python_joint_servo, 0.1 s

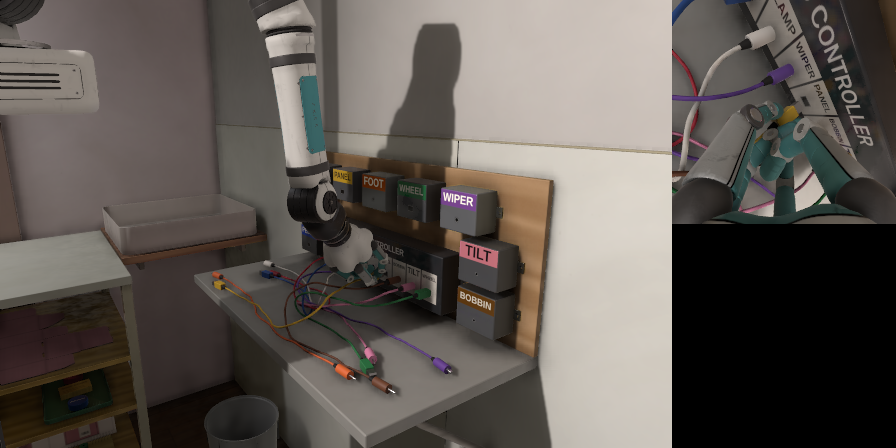R joints 17 74 99 -41 -39 103, 639 -66 74, 65 24 -73, 26 -96 -8, 13, tips 0 -15 150, -20 6 98, 10 13 147, -5 11 146, 9 3 130. Torso joints 970. Base. Camera 85 -833 415, 51 83 -24, 85 -53 -2
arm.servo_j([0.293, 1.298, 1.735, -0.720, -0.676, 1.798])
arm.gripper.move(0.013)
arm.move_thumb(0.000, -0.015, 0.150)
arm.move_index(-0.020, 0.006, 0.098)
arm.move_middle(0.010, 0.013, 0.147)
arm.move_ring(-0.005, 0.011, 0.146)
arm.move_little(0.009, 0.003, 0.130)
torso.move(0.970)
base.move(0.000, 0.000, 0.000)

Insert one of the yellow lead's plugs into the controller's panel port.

arm.servo_j([0.301, 1.299, 1.706, -0.797, -0.661, 1.903])
arm.gripper.move(0.000)
arm.move_thumb(0.000, -0.007, 0.145)
arm.move_index(-0.020, 0.006, 0.099)
arm.move_middle(0.008, 0.010, 0.145)
arm.move_ring(-0.002, 0.003, 0.141)
